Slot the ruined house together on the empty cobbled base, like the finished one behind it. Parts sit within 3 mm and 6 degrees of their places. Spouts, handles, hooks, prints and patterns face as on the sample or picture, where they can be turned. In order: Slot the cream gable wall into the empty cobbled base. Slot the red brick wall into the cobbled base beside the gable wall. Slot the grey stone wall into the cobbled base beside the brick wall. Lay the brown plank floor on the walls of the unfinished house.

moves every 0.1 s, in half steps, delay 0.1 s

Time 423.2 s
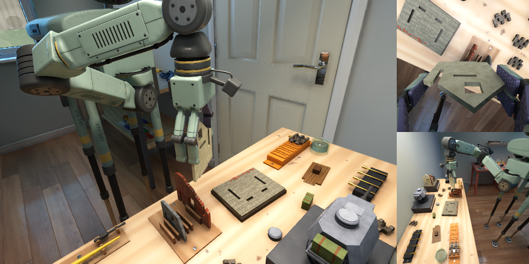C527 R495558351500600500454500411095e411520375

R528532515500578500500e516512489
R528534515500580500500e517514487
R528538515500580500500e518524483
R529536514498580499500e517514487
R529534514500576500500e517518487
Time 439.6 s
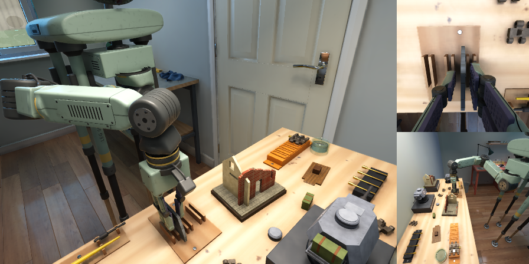C527 R478595339500600500422500437022e395535376

R500500500
hold
hold
hold
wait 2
R500490500
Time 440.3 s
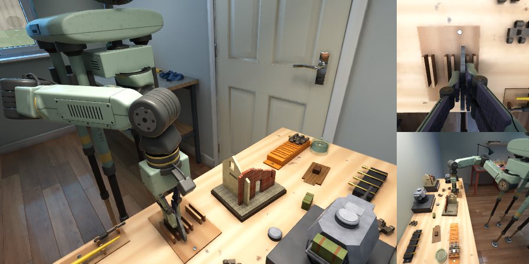C527 R478595339500600500422500437005e395535376

R500478500
R503460502500494500500
R508444505500486500500
R522432514500468500500
R534428521500448500500
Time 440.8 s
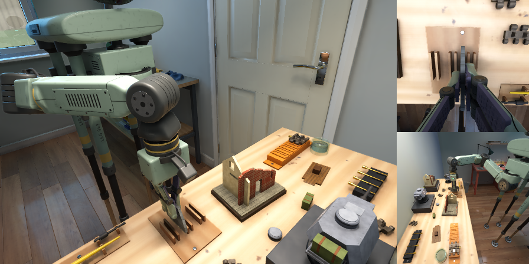C527 R478586340500600500425500433005e396531376

R546428529500432500500
R549430531500426500500
R553428533502422501500
R551434532499422502500
R551444532500420500500
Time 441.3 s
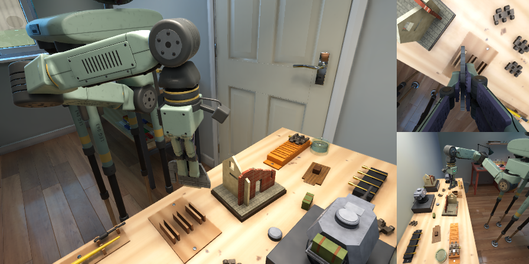C527 R490566347500600500479500402005e407527374

R551460532500422500500
R552478530500422500500
R552492530500422500500
R552500530500422500500
R553502533500420500500
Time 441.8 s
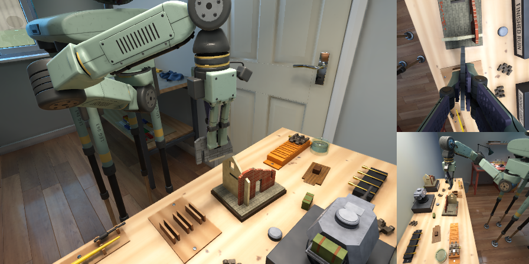C527 R505557356500600500552500414005e421527369

R553500533500422500500e545496495
R551500532500424500500e544488501
R551504532500422500500e547504496
R551514532500422500500e552518492
R551532532500420500500e544516494
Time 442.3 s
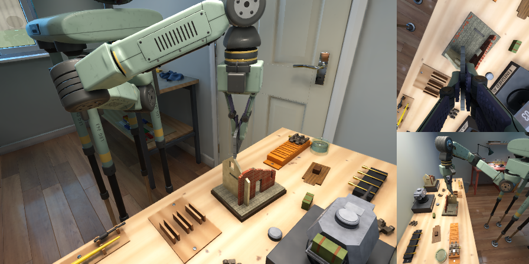C527 R519557365500600500596500473005e435528367

R551550532501420498500e537512497
R547560530501426498500e535522493
R542564526500434500500
R532552520500450500500
R520530513501470498500
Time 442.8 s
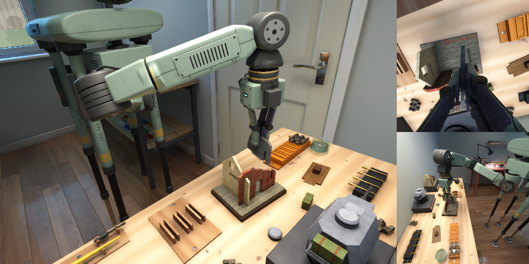C527 R532571373499600500591500542005e446534366

R508512505501486498500
R502504501498496499500
hold
hold
R500510500e497496501
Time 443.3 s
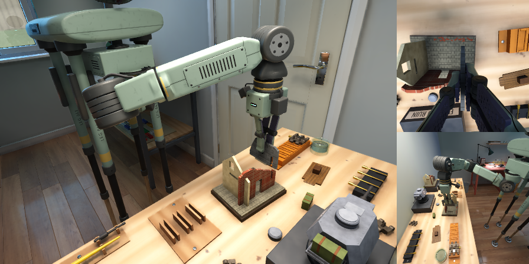C527 R535575375500600500583500555005e448537365

R500524500e494494501
R500538500e490494501
R501548498e492506497
R501552498e494518494
R500548500
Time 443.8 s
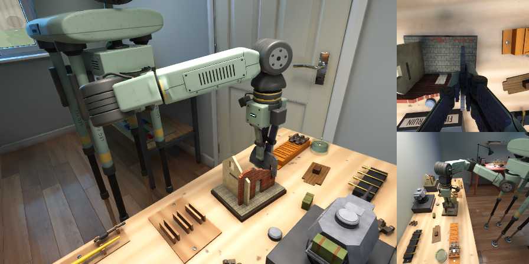C527 R535584375500600500584500555005e447538365

R500534500
R500522500
R500514500
R500512500
hold
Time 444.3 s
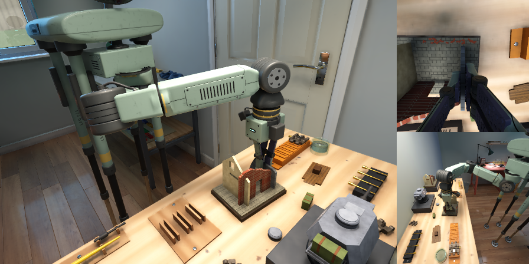C527 R535591375500600500584500555005e446541364

hold
R500502500500500500516
hold
R500502500
hold
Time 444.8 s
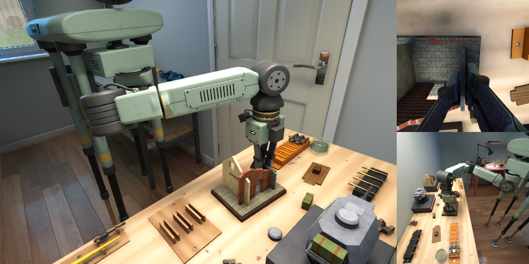C527 R535592375500600500584500555013e446541364

hold
hold
hold
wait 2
R500482500500500500514
R500464500
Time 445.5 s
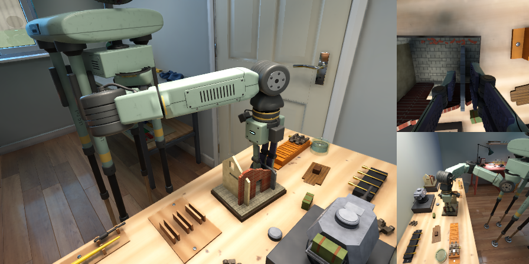C527 R535593375500600500584500555022e446542364

R502450501500502500500
R508452503500506500500
R523468505500518500500
R541488509500534500500
R563504516500552500500
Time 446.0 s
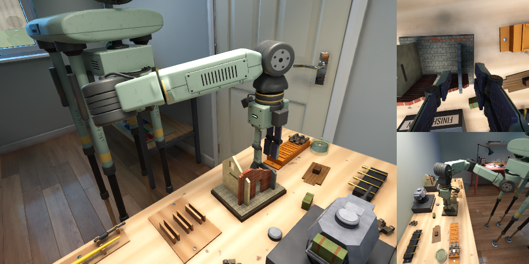C527 R538582375500600500587500549036e449536366

R580512519500566500500
R584524520500570500500
R585534522500572500500
R589542523498574499500
R586544521498572499500
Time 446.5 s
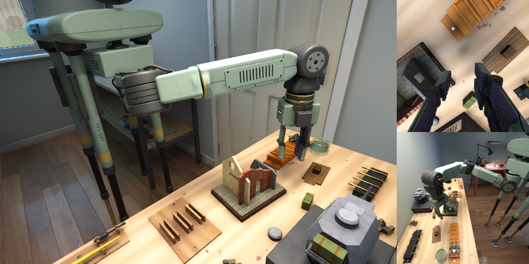C527 R558586380499600500600501491036e469535372

R582544520499568497500
R572538517499558497500
R554528512498544499500
R532518508498528499500
R515508502499512497500
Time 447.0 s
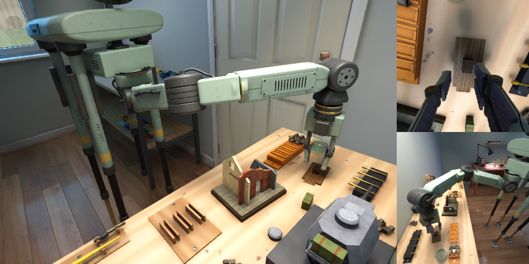C527 R579596385499600500579501439036e489540381

hold
hold
R500500500500500500500
hold
R500502500
R498512499
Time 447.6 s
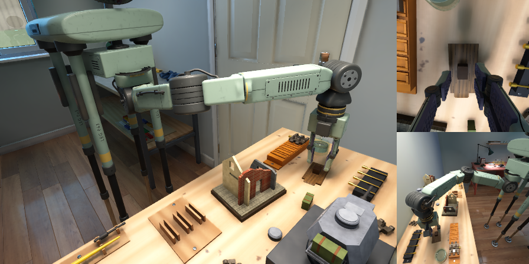C527 R581597386500600500575500434036e490540382

R500524500
R500528500
R500526500
R500516500
hold
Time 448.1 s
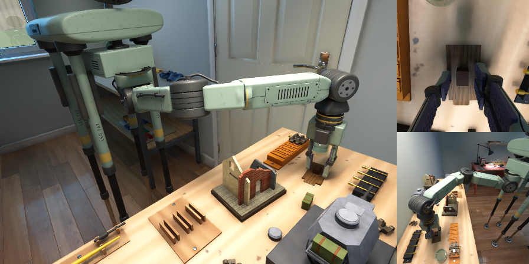C527 R580603385500600500575500434036e490543381

hold
hold
R500500500500500500478
hold
hold
hold
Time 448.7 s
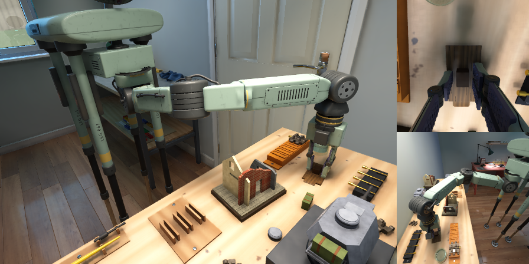C527 R580604386500600500575500434026e490543381

hold
hold
hold
R500500500500500500495
hold
hold
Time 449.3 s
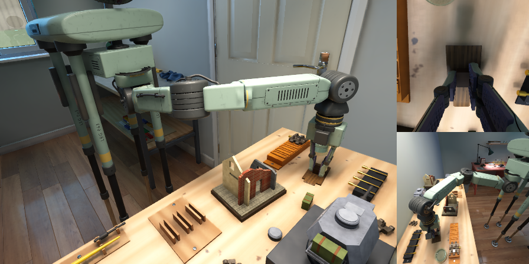C527 R580604386500600500575500434017e490543381

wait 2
R496488500
R488476497500502500500
R466458490500506500500
R446444485500510500500
R427434481500512500500
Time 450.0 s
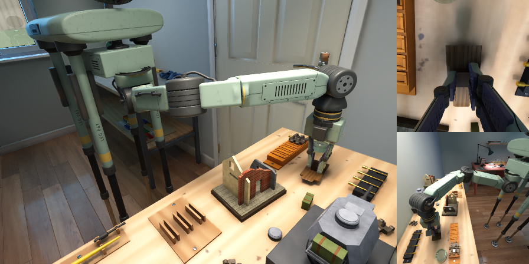C527 R577599385500600500574500433017e487540379

R417432479502512501500
R415434478502512501500
R415434478502512501500
R415436478501512503500e427472485
R415440478501514503500e428488483
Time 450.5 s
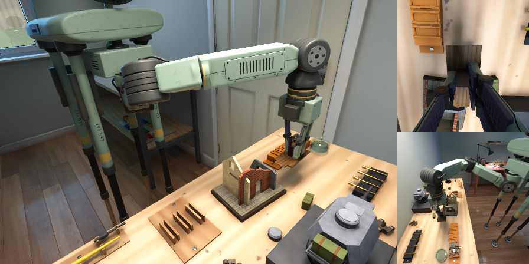C527 R555580379501600500566499425017e465529372

R415454478502514501500e424492486
R418470477502512501500
R433492482501510503500
R455512489501508503500
R475538494
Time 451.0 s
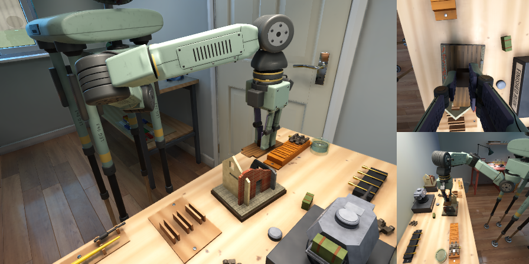C527 R533570373501600500557499418017e444526369

R492552497
R498548499
R500534500
R500516500
hold
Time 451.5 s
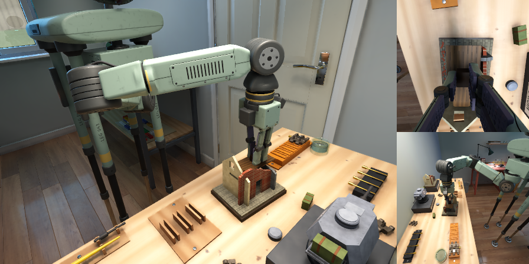C527 R530581372500600500555500417017e441530367

hold
R500506496501500498500
R498510492502500497500
R496508491502500497500
R494502494
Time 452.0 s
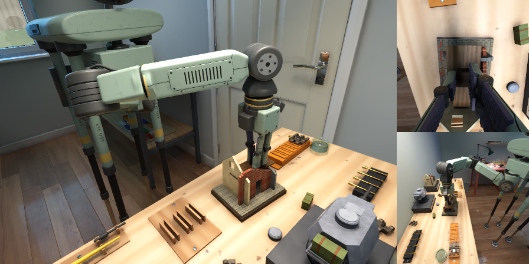C527 R530583371501600501555500417017e440532366

R492500495501500498500
R490500494
R489500491500500500500
R490500494499500502500
R493502496498500503500
